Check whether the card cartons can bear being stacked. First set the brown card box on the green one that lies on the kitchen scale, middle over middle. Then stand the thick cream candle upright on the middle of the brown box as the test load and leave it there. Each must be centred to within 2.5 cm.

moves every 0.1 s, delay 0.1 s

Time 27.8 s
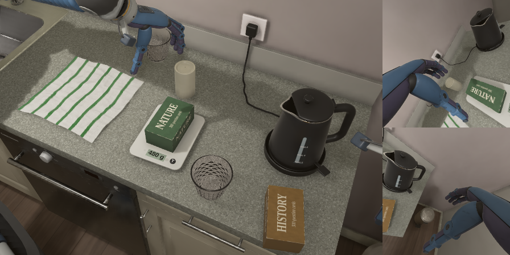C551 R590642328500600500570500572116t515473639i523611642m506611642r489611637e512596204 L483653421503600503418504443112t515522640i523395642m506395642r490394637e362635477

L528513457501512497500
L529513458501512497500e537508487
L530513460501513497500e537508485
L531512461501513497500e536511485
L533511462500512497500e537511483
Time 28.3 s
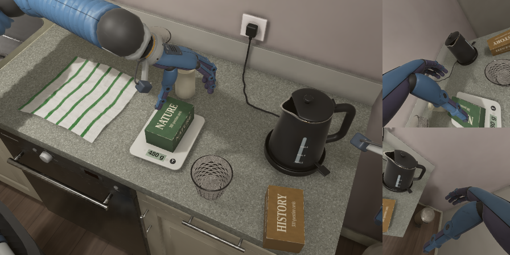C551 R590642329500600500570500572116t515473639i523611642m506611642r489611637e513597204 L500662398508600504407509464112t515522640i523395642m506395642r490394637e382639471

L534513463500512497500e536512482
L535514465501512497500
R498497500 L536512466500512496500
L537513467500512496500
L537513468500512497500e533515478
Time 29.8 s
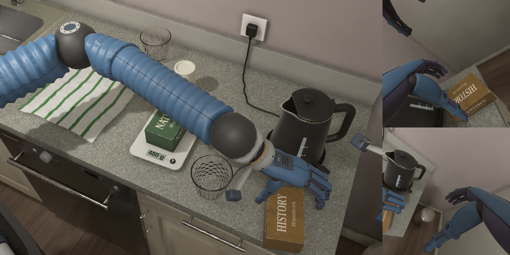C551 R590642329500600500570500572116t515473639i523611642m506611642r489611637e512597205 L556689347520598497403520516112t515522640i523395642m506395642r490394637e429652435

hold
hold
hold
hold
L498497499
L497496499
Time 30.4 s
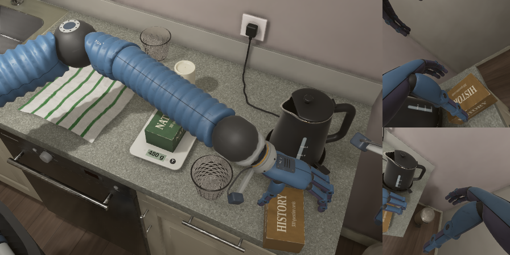C551 R590642329500600500570500572116t515473639i523611642m506611642r489611637e512597204 L557689347520598497403521515112t515522640i523395642m506395642r490394637e430650434

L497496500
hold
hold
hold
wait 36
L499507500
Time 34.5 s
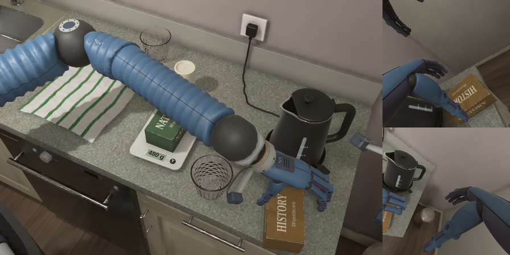C551 R590642329500600500570500572116t515473639i523611642m506611642r489611637e512597205 L556689347520598497403521515112t515522640i523395642m506395642r490394637e429650435

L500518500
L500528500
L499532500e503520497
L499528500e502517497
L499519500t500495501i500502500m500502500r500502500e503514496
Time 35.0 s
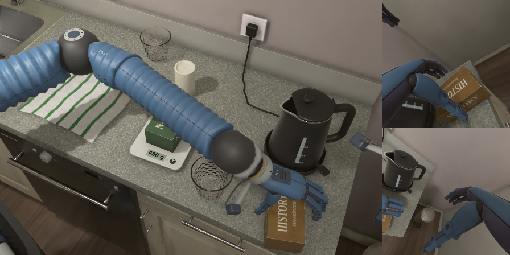C551 R590642329500600500570500572116t515473639i523611642m506611642r489611637e512597205 L557702347520598497403521515112t515522640i523395642m506395642r490394637e430656435

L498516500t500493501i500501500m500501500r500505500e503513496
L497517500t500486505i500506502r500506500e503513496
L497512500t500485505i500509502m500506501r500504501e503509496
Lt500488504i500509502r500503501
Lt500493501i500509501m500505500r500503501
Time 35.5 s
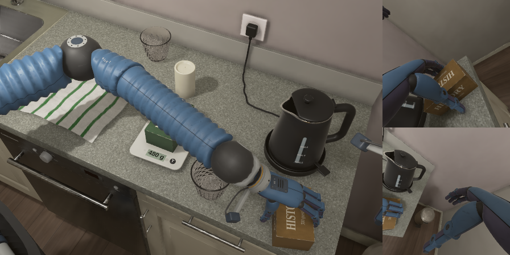C551 R590643329500600500570500572116t515473639i523611642m506611642r489611637e512596205 L557709347521598497404521516098t515506645i523393642m506393642r489393637e430661435

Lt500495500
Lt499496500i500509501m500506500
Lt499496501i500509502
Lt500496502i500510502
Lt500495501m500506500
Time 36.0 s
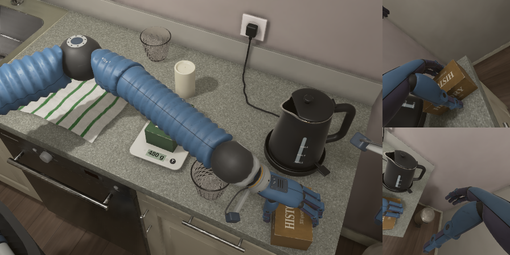C551 R590642329500600500570500572116t515473639i523611642m506611642r489611637e512596205 L557709347521598497403521515088t515498647i523395642m506394642r489393637e430661435

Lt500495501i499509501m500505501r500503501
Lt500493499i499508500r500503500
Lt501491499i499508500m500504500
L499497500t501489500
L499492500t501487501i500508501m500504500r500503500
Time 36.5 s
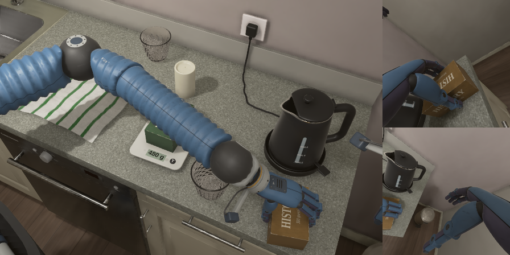C551 R590642329500600500570500572116t515473639i523611642m506611642r489611637e512596205 L557709347521598497403521515083t514498646i523401643m506399642r489398637e430661435

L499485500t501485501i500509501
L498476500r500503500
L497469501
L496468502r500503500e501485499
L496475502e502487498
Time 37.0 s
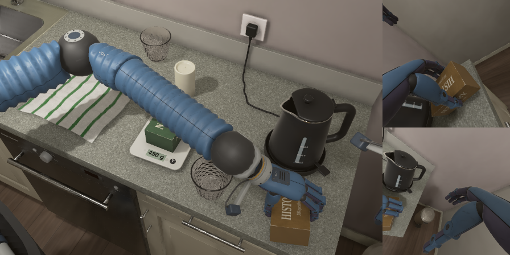C551 R590642329500600500570500572116t515473639i523611642m506611642r489611637e512596204 L556700347520598497403520515080t515496646i523402643m506400642r489399637e429657435

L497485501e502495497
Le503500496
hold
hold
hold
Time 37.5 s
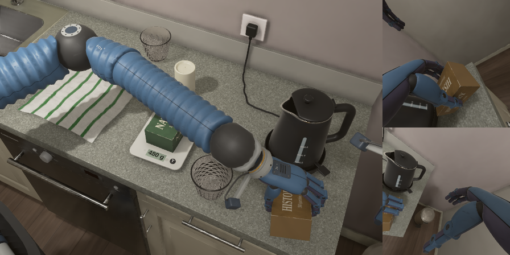C551 R590642329500600500570500572116t515473639i523611642m506611642r489611637e512596205 L556695347520598497403520515080t515496646i523402643m506400643r489400637e429654435

hold
L498501498506500500500
L498505495512500501500
L498506493515500502500
L497506494517499502500
L497506494517499501500
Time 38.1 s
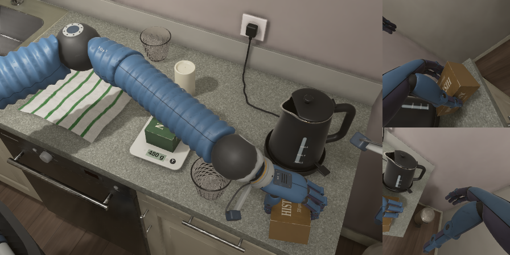C551 R590642329500600500570500572116t515473639i523611642m506611642r489611637e512596204 L556698347518598511403516518080t515496646i523402643m506400643r489400637e432649431

L497506494517499501500e517493474
L497507494516498502500t499487500m500503499e517508475
L497509494513498501500e515519479
L497508495508499501500e510520486
L497507497t499489501i500506500m500502500e506519492
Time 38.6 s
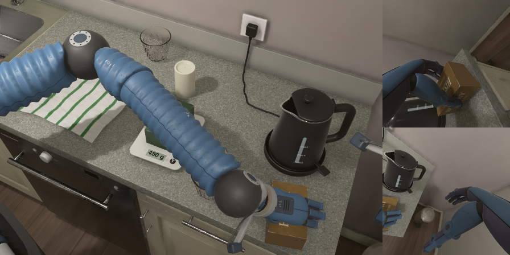C551 R590642329500600500570500572116t515473639i523611642m506611642r489611637e512596205 L555703345515591539402508519080t515496646i523402643m506400642r489400637e439648421

L498503498t500497501i500502500m500501500r500501500
Lt500501500i500499500m500499500r500499500
hold
Li500499500m500499500r500499500
Lt500501500i500499500m500499500r500499500
Lt500502500i500497500m500497500r500497500
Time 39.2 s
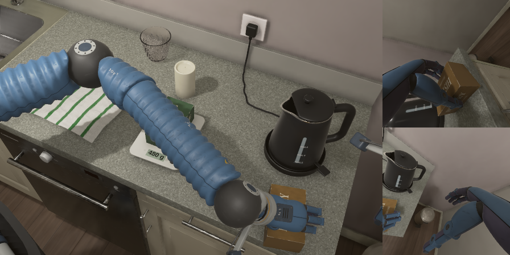C551 R590642329500600500570500572116t515473639i523611642m506611642r489611637e512596205 L555706344514590541402507519083t515498646i523400643m506399642r489399637e440652419

hold
Lt500509499i500497500m500496500r500496500
Lt500515497i500498499
Lt500517496i500498499
Lt500513496
Lt500508497i500499500
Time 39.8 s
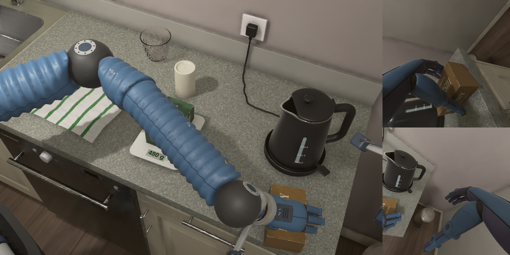C551 R590642329500600500570500572116t515473639i523611642m506611642r489611637e512596205 L555706344514590541402507519105t515515643i523396642m506394642r489394637e440652419

Lt500505498
L499499501499501500500
L500500503494502499500
L501500506488502498500t500501500
L502500507485502498500
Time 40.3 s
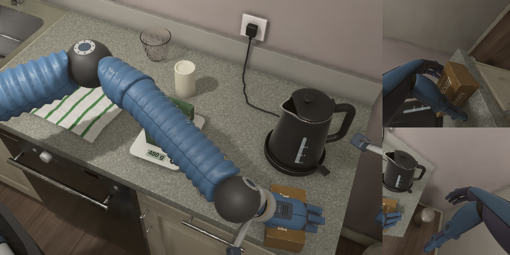C551 R590642329500600500570500572116t515473639i523611642m506611642r489611637e512596205 L555707345515592536402508520112t515522640i524395642m506394642r489394637e439654421

L502500507484503498500
L501501506484503498500
L501501507484502498500e488526514
L502501506484502498500e490514512
L502501506486502499500e492503510
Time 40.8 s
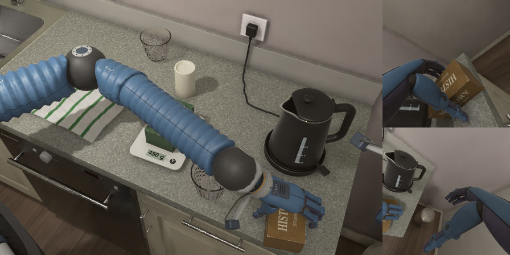C551 R590642329500600500570500572116t515473639i523611642m506611642r489611637e512596205 L557708347519598507404518520112t515522641i524395642m506394642r489394637e432667431

L501500504491501499500e496500505
Le500502500
L499498500
hold
hold
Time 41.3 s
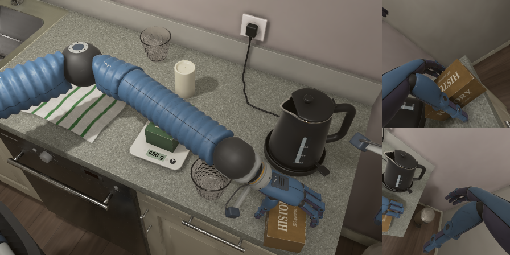C551 R590642329500600500570500572116t515473639i523611642m506611642r489611637e512597205 L558709348520598496404521520112t515522641i524395642m506394642r489394637e429667435

hold
Lt500497501i499503500m500504500r500504500
Lt500495501i499505500m500505500r500505500
Li500505500m500505500r500505500
Lt500496500i500505500m500505500r500505500
Lt500497499i500505500m500505500r500505500
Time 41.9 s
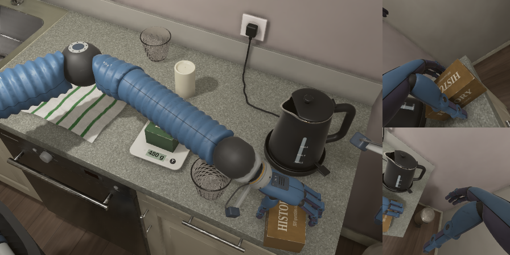C551 R590642329500600500570500572116t515473639i523611642m506611642r489611637e512597205 L558709348520598496404521520103t515518642i523400642m506399642r489398637e429667435

Lt500497499i500505500m500505500r500505500
Lt500497500i500505500m500505500r500505500
Lt500497503i500505500m500505500r500505500
Lt500493500i500505500m500505500r500505500
Lt500497500i500505500m500505500r500505500
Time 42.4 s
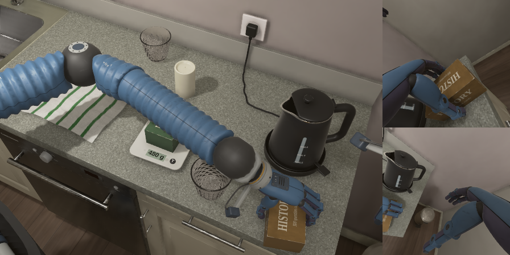C551 R590642329500600500570500572116t515473639i523611642m506611642r489611637e512597205 L558709348520598496404521520091t515513642i523407642m506407642r489406637e429667435

Lt500496498i500505500m500505500r500505500
Lt500501502i500501500m500505500r500505500
Lt500495499i500503500m500501500r500501500
Lt500477502i500509499m500504499r500501500
Lt500467502i499516499m500507499r500502500
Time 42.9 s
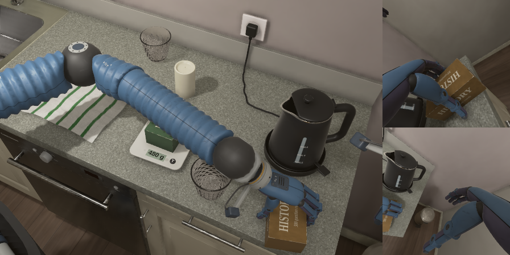C551 R590642329500600500570500572116t515473639i523611642m506611642r489611637e512597205 L558709348521598496404521520093t515517641i523409642m506409642r489409638e429667435

Lt500465504i499520498m500511498r500503500
Lt499471504i499526498m500517498r501505500
L498497500
L498493500r501506499
L498489500t502476500i499517499r500504500
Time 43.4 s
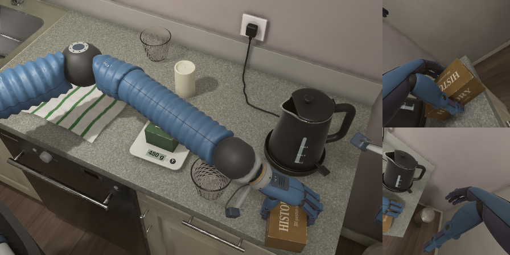C551 R590642329500600500570500572116t515473639i523611642m506611642r489611637e512597205 L558709348521598496404521520081t514506644i523411642m506410642r490408638e429667435

L498481500
L497472500i499521498r500503500e503482497
L497467501t499474503m500519497r500504500e502467498
L497470502e502467498
L497480502i499528498e501482498
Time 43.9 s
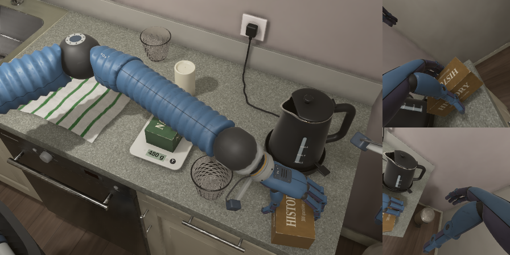C551 R590642329500600500570500572116t515473639i523611642m506611642r489611637e512596204 L558699348520598496404521520090t516507643i523402642m506403643r489401638e429658435

Lt501478499i499519498r500503500
Lt502474500i499515498m500508498r500503499
hold
Lm500507499r500504500
L493492500
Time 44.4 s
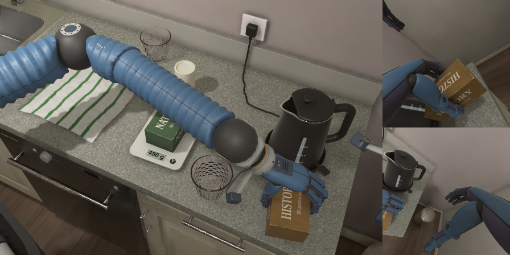C551 R590642329500600500570500572116t515473639i523611642m506611642r489611637e512596205 L557695349520598496404521520081t514508642i523412642m506412642r490408637e429653436

L484486501i498515499r500504500
L473479504500501500500
L462473507500502500500t503473502r500504500e482487519
L456469511500502500500e476485524
L454469515500503500500e472486526
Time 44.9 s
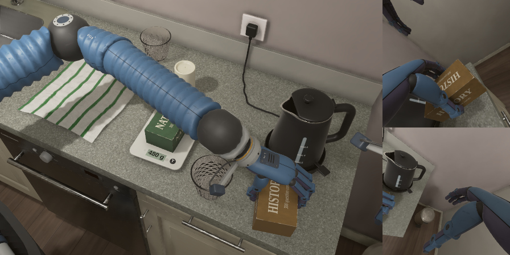C551 R590642329500600500570500572116t515473639i523611642m506611642r489611637e512596205 L547688350520598496404521521080t514507642i523412642m506412642r489410637e423649442

L455473520500504501500t501476501i499517498m500509498e470492527
L456476525500504501500e466492528
L458481530500504501500e463497529
L461485536500505500500e461500528
L464491540500505501500e459506528
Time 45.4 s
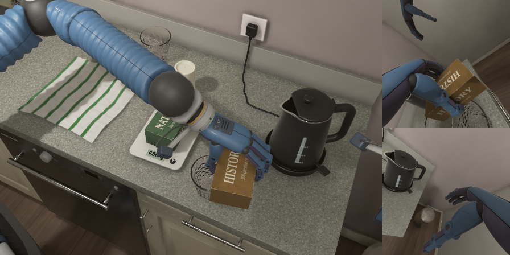C551 R590642329500600500570500572116t515473639i523611642m506611642r489611637e512596204 L524676362520598495406521527080t516506642i523411642m506411642r489410638e404643458

L466494544500504501500e458508526
L468495545500504501500t499476501i499518498m500510498e457508524
L468497545500504500500e456509522
L468496544499504500500e457509519
L468496545499504501500e455509518
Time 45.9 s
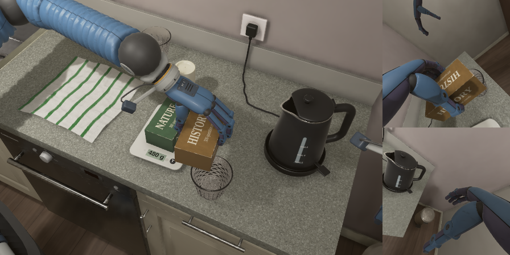C551 R590642329500600500570500572116t515473639i523611642m506611642r489611637e512597204 L506674385520598493409521535080t516506642i523411642m506411642r489410638e379647473

L469498545500504501500
L470501544500503500500
L473511541500502500500
L479523536500502500500e467520508
L487529525
